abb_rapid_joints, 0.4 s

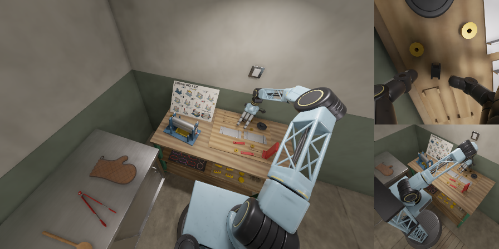R joints 24 67 34 70 -38 54 -144, 890 -66 919, 0 0 -100, -94 35 0, 58, tips 0 -49 174, 30 124 157, 0 32 160, -30 125 157. Torso joints 631. Base. Head 17 52. Camera 12 248 1775, 60 17 -79, 29 -96 1
MoveAbsJ [23.5,66.9,33.7,69.8,-38.1,54.1,-143.6], vmax, fine, tool0;
g_MoveTo 57.6;
Set_thumb [0.0,-49.2,174.2];
Set_index [30.3,124.4,157.4];
Set_middle [0.0,31.7,160.4];
Set_ring [-30.3,124.5,157.2];
Set_torso [631.1];
Set_base [0.0,0.0,0.0];
Set_head [16.6,51.6];

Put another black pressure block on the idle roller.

MoveAbsJ [23.5,66.8,33.7,69.9,-38.1,54.0,-143.4], vmax, fine, tool0;
g_MoveTo 36.5;
Set_thumb [0.0,-31.6,157.9];
Set_index [30.3,124.9,157.8];
Set_middle [0.0,27.3,160.3];
Set_ring [-30.3,124.8,157.2];
Set_head [16.5,51.6];
